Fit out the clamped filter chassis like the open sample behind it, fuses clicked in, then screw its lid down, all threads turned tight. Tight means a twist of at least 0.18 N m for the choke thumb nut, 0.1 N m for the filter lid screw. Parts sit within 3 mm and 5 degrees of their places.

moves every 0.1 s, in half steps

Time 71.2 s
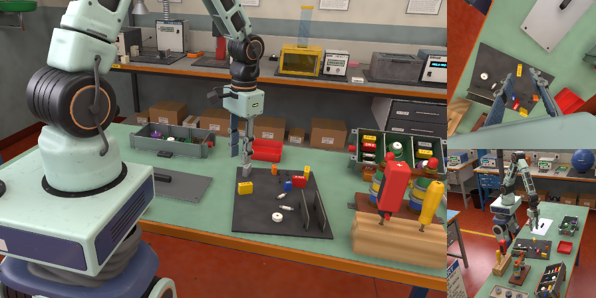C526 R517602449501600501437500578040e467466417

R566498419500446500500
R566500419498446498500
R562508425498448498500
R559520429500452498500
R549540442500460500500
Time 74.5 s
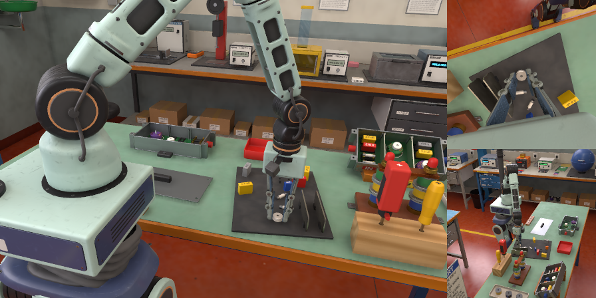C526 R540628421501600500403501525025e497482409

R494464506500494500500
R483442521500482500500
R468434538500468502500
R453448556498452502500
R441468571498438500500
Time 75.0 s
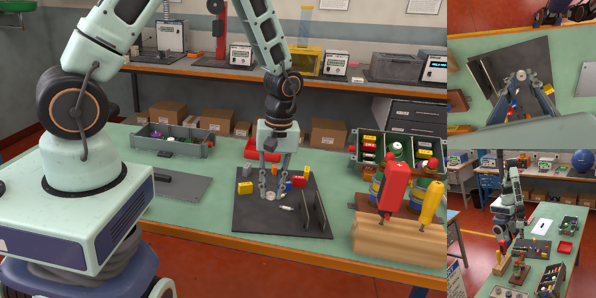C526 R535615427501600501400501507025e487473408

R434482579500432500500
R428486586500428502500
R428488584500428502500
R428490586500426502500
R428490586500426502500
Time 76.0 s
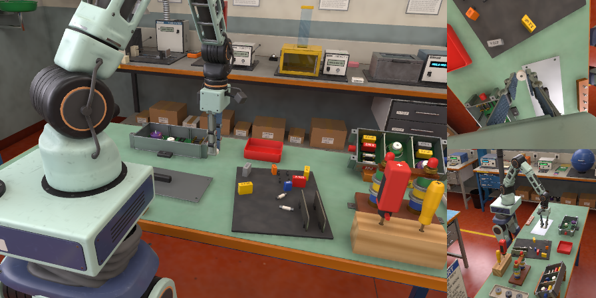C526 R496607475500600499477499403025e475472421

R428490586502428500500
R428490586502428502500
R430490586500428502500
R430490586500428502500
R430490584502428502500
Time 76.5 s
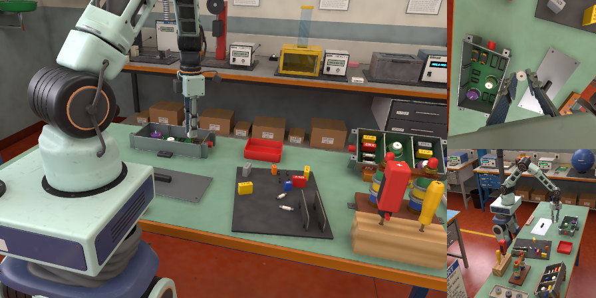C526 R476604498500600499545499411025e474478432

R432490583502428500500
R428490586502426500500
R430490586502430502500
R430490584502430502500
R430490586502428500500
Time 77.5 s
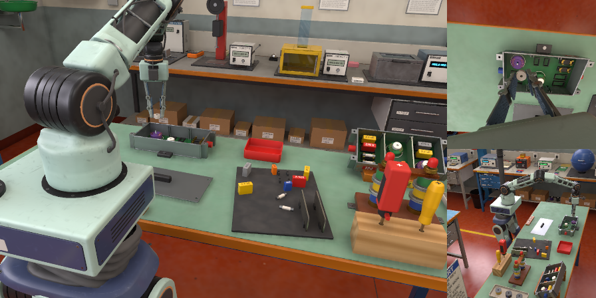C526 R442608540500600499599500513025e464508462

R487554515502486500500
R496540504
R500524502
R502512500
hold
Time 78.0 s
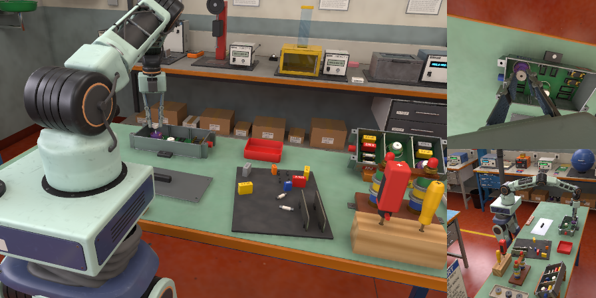C526 R440617542501600499598500519025e462514465

hold
hold
R500504500502502500500
R498508498504504500500
R500516498
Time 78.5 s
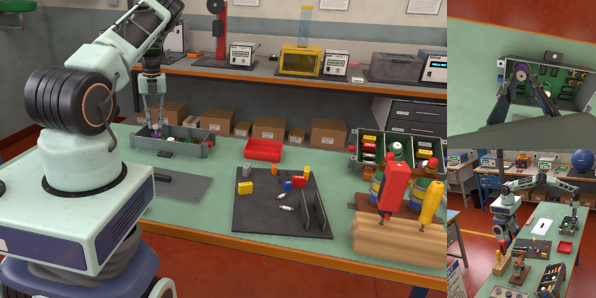C526 R440619542501600501598499517025e463514464

R500522498
R500522500
R500516500
hold
hold
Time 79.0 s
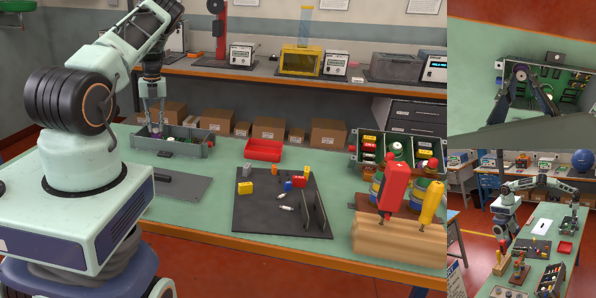C526 R440622542501600501598499517025e463516465

R500504500500534502500
R500504500500568502500
R500504500498590502500
R500504500498602502500
R500504498498604502500
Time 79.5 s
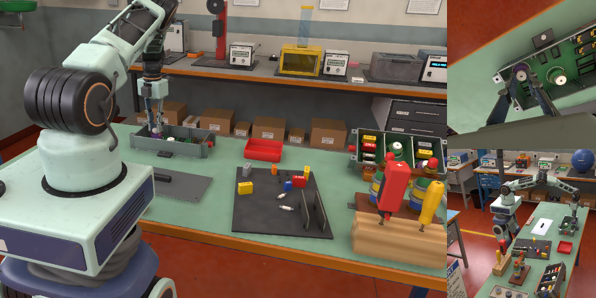C526 R440622542500600501586501449025e459514465

R500504498500606502500
R500504498500608502500
R502504498498606502500
R502504498498606502500
R502504498498606500500
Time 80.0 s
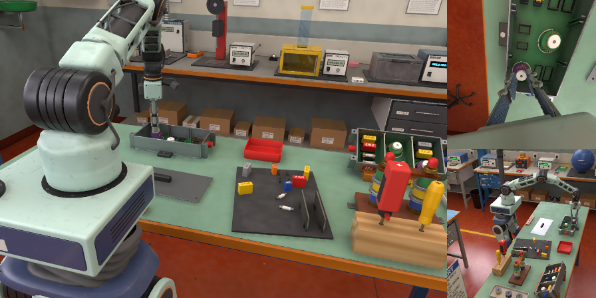C526 R440622542499600502506502400025e453510465

R502504498498606500500
R502504498498608500500
R502504498498608500500
R502504496498608502500
R502504496498608502500
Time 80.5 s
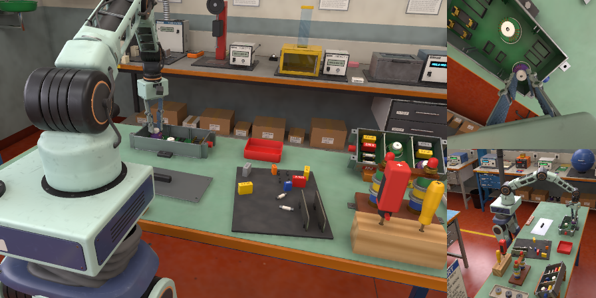C526 R440622542499600503419501441025e446507465

R502504496496606502500
R502504496496606502500
R502504496498606502500
R502504496498606502500
R502504496498606502500
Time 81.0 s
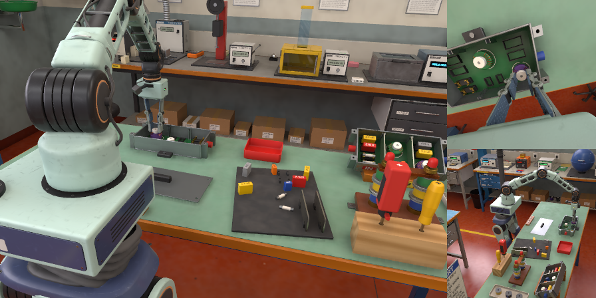C526 R440622543500600503403499525025e438507465

R502504496498606502500
R502504496498608502500
R502504496498606502500
R502504496500606502500
R502504496500606502500
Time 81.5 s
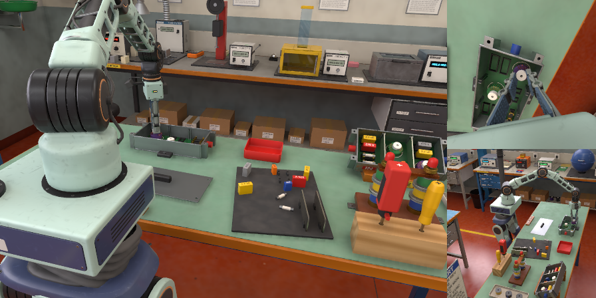C526 R440622542501600502476498597025e430508465

R502504498500606502500
R502504498500608502500
R502504498498608500500
R502504498498608500500
R502504498498608500500
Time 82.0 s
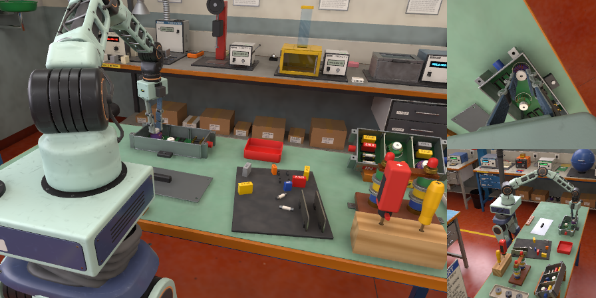C526 R440622542501600502568498574025e423510465

R504504498498608502500
R504504498498606502500
R504504498498598500500
R504504498498580500500
R504504500498548500500
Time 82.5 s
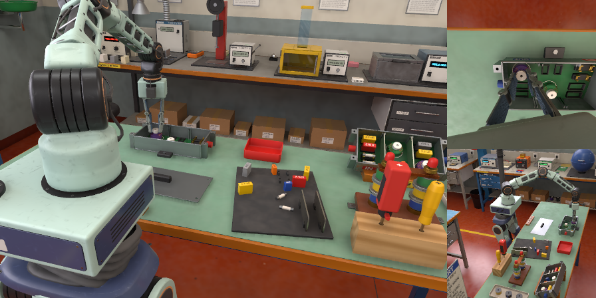C526 R439622542500600501600500499025e418513465

hold
hold
hold
R504504498500500500510
R504504498500500500508
hold
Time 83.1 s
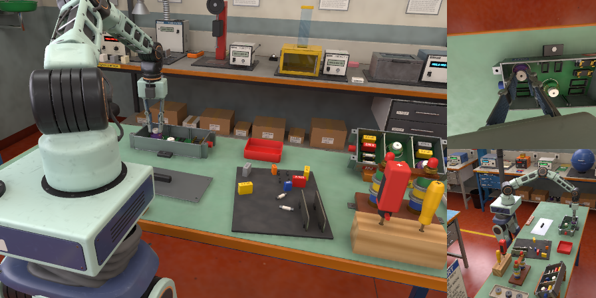C526 R439622542500600501600500496025e417514465

hold
hold
hold
hold
hold
R500498500500484500500
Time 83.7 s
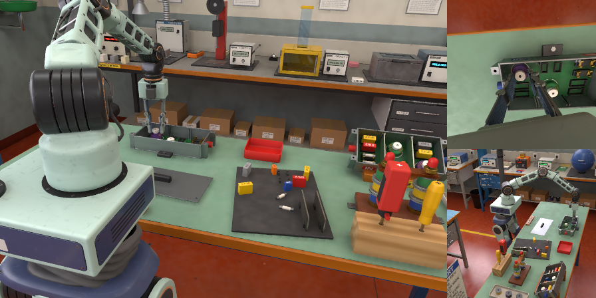C526 R440623542500600501600500496033e417514466

R500500502500452500500
R500500502500422500500
R498500500500404500500
R498498500502398498500
R500500500502394498500
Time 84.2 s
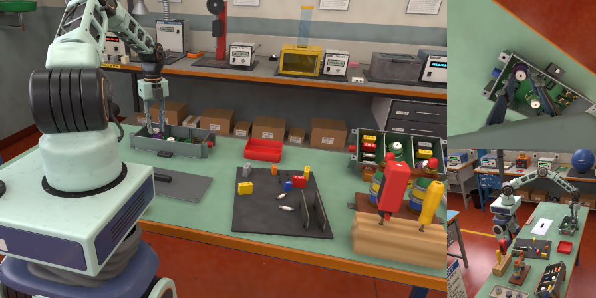C526 R440623542501600501579499562033e422511466

R500500500500394500500
R500500500500396500500
R500500500500394500500
R500500498500396498500
R500500500500392498500
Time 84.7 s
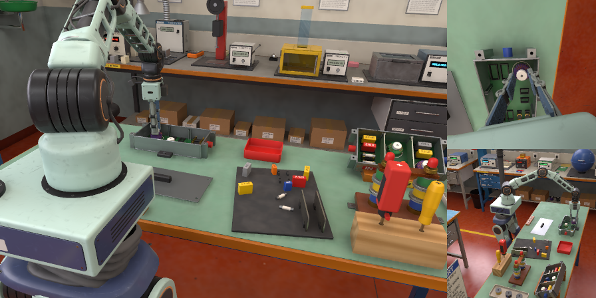C526 R440623542501600502491498600033e429509465

R500500500500394500500
R500500500500396500500
R500500500500394500500
R498500500500394500500
R500500500500394500500
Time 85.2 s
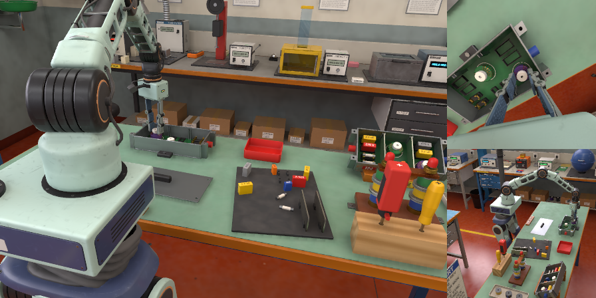C526 R440623542500600502411499547033e437507465

R500500500500396498500
R500500500502392498500
R498500500500394500500
R500500498500396500500
R500500500500396500500
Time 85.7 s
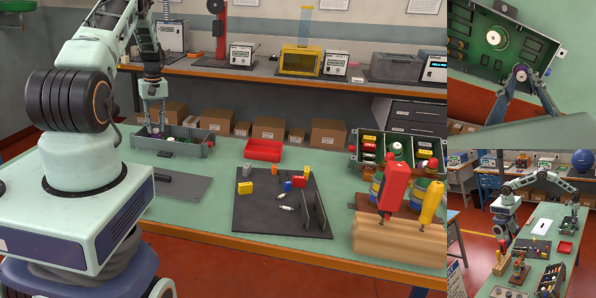C526 R440623542500600502412501452033e445508465

R500500500500394500500
R500500500502394498500
R500500500502394498500
R498498500500394500500
R500500500500396500500
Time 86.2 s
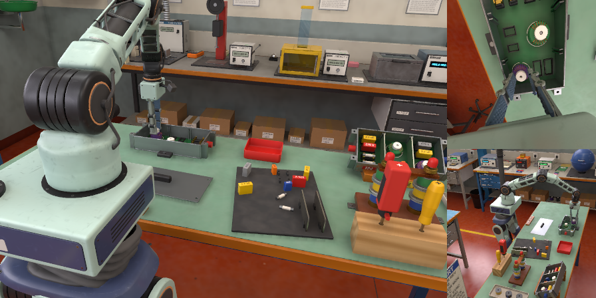C526 R440622542500600502483502402033e452510465

R500502500500396500500
R500500500500394498500
R500500500502392498500
R498500500502392500500
R500500500500394500500
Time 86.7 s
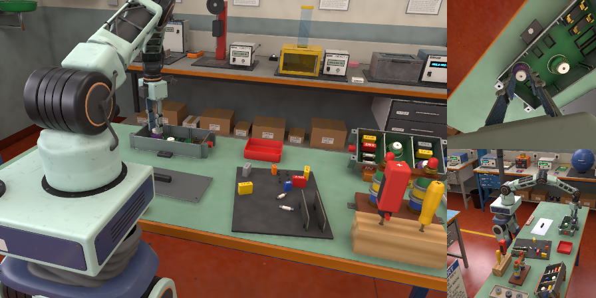C526 R440623542500600501579501438033e458513465

R500500502500394498500
R500500500502398500500
R500500498500410500500
R502500500500436500500
R498500502500470500500
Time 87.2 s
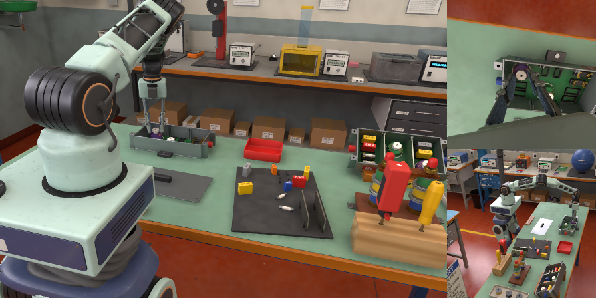C526 R440623542500600501599500514033e463516465

hold
hold
R500500500500502500481
hold
hold
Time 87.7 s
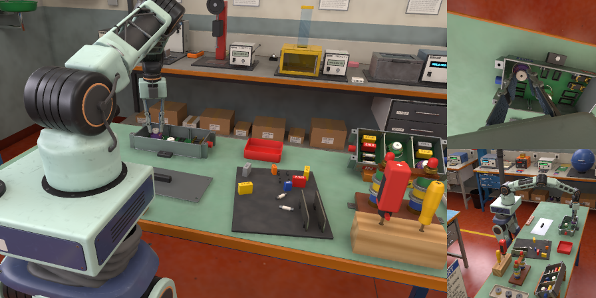C526 R440623542500600501598499521025e463516465

hold
hold
hold
R500500500500518500500
R500500500500548500500
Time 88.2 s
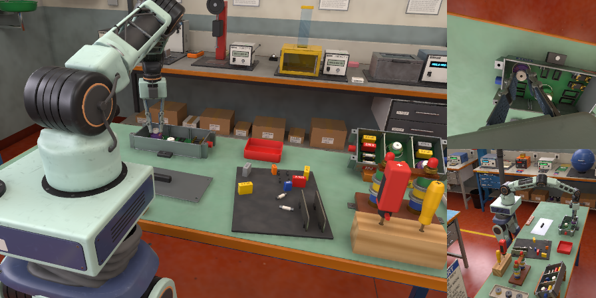C526 R440623542500600501599500516024e463516465

R500500500500578500500
R500500500500596502500
R500500500500602502500
R500500498500604502500
R500500498500604502500
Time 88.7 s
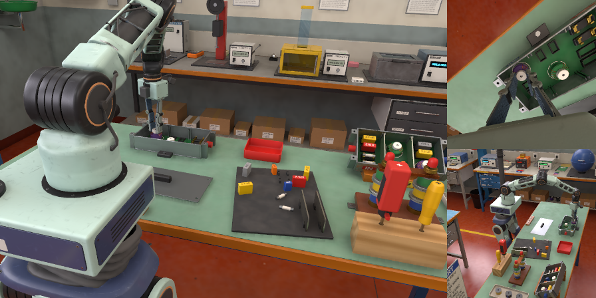C526 R440623542500600501577501436024e458513465

R500500498500606502500
R502500498498606500500
R502500498498608500500
R502500498498606500500
R502500498498606500500
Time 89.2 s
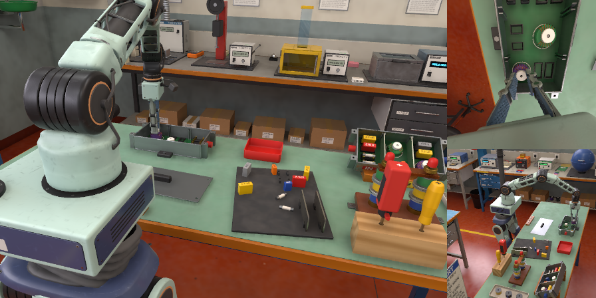C526 R440622542499600502488502401024e451509465

R502500498498606500500
R502500498498606502500
R502500498498606502500
R502500498498606500500
R502500498498604500500
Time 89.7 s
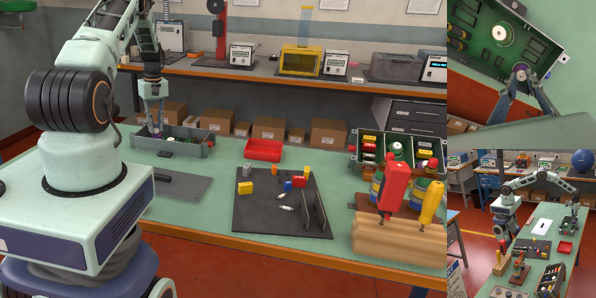C526 R440622542499600503415501448023e444508465

R502500496498604502500
R502500496498606502500
R502500498498606502500
R502500498498608500500
R502500498500606500500
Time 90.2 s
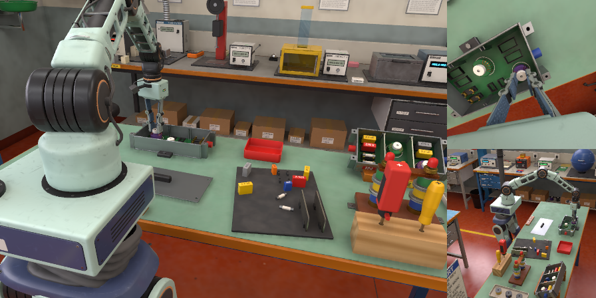C526 R440622542500600502414499551023e436507465

R502500498500606500500
R502500498498606502500
R502500498500608502500
R502500498500608500500
R504500498498604500500
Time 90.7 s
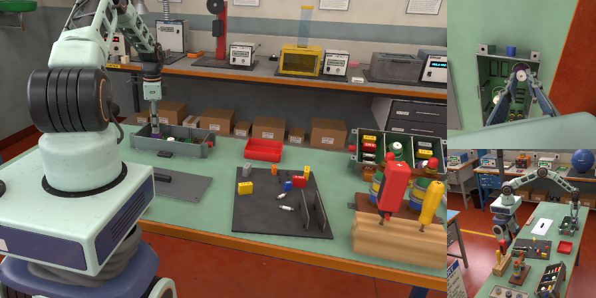C526 R440622542500600502486498599023e428509465

R504500498498606500500
R504500498498606500500
R504500498498606500500
R504500498498606500500
R504500498498608500500
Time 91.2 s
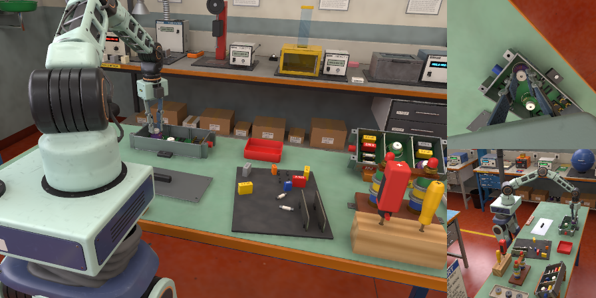C526 R439622542501600502574498567023e421512465

R504500498498602502500
R504500498498588502500
R504500498498564500500
R504500498500530500500
R504500498500508500500
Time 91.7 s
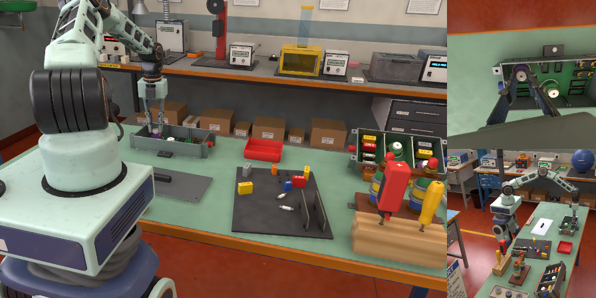C526 R439622542500600501600500495023e417514465

hold
hold
R504500498500500500510
hold
hold
hold
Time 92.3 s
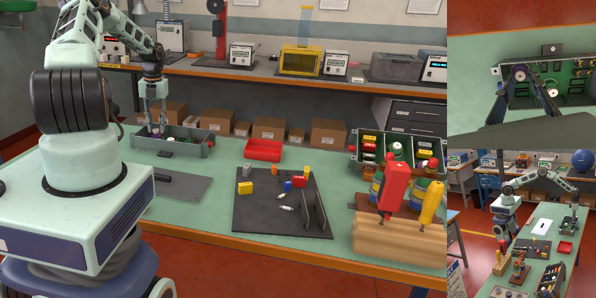C526 R440622542500600501600500494033e417514465

R500500500500480500500
R500500500500450498500
R500500500500422498500
R498500500500404500500
R500500500500396500500
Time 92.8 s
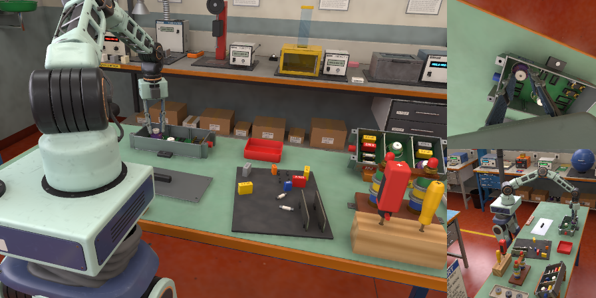C526 R440622542500600501589499545033e420512465

R500500500500394498500
R498500500500396498500
R498500500500396500500
R500500500500392500500
R502500500500392500500
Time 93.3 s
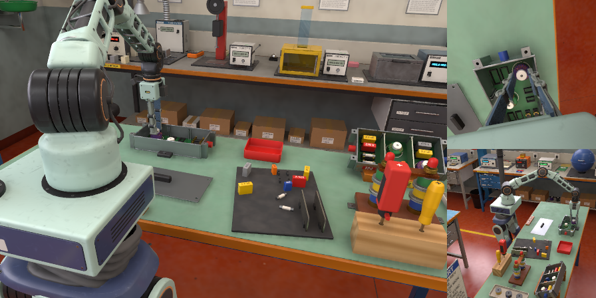C526 R440622542501600502521498598033e427509465

R500500500500396500500
R500500500500394500500
R498500500500394500500
R500500500502394498500
R500500500502394498500
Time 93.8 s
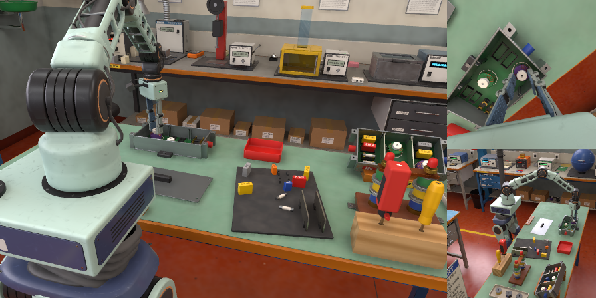C526 R440623542500600503423499563033e435507465

R500500498500396500500
R500500500500394500500
R500498500500394500500
R498500500500392498500
R500500500500396498500
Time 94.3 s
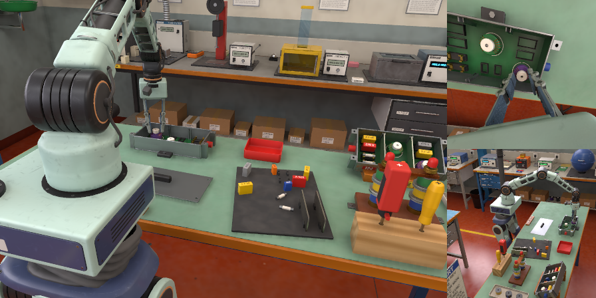C526 R440622542499600502402500480033e443507465

R500500500500394500500
R500500500500394500500
R500500500502392500500
R498500500502394500500
R500500500500394498500
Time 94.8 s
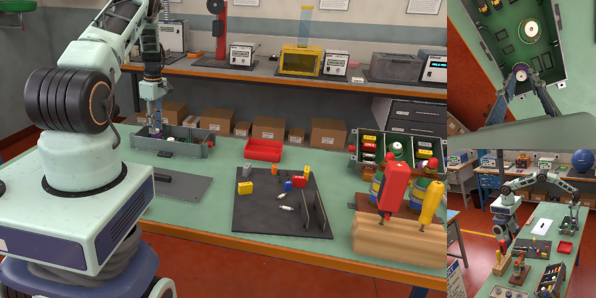C526 R440622542499600502472502404033e451509465

R500500500500392498500
R500500500500394500500
R500500500502396500500
R500500500502394498500
R498500500500396498500
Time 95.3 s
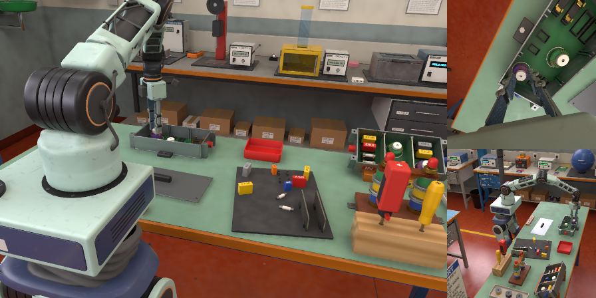C526 R440622542500600501565501424033e457512465

R500500500500394500500
R500500500500392500500
R500500500502400500500
R500500500502410500500
R502500500500438500481
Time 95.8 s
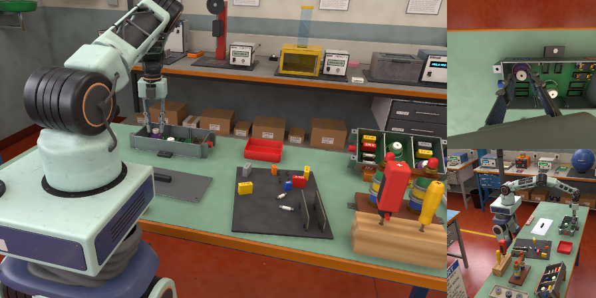C526 R440622542500600501600500508033e462515465

R500502500500470500500
R500502502500510500500
R500502500500550500500
R500502500500580500500
R500502500500596500500
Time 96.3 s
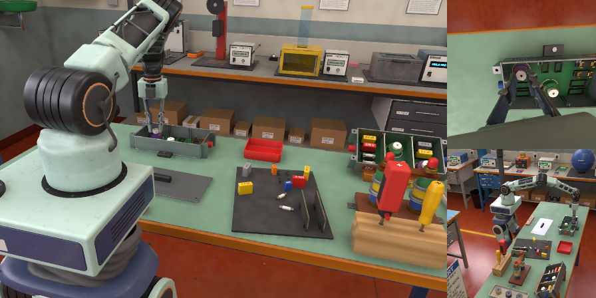C526 R440622542500600501599500488024e461515465

R500502500498602502500
R500502500498606502500
R502502500500606502500
R502502500500606500500
R502502500498606502500
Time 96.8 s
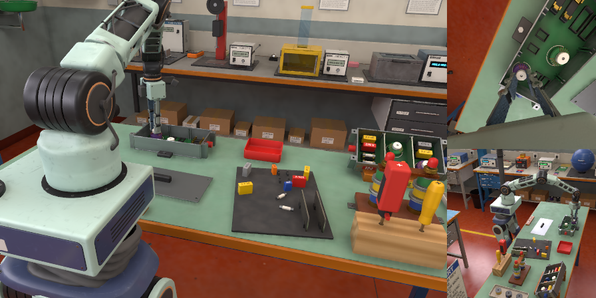C526 R440622542500600501546501411024e455511465

R502502498498606502500
R502502498500604500500
R502502498498606500500
R504502498498606500500
R504502496498604500500
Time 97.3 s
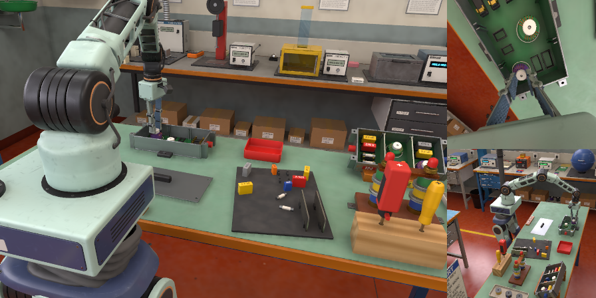C526 R440622543499600503450502413024e448509465

R502502496498606500500
R502502496498606500500
R502502496496606502500
R502502496496604502500
R502502496498606502500
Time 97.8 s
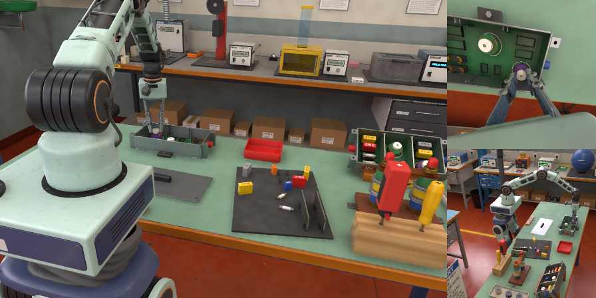C526 R440622543500600503400500493024e440507465

R502502496498606502500
R502502496498604502500
R502502496498606502500
R502502496498606502500
R502502496498606502500
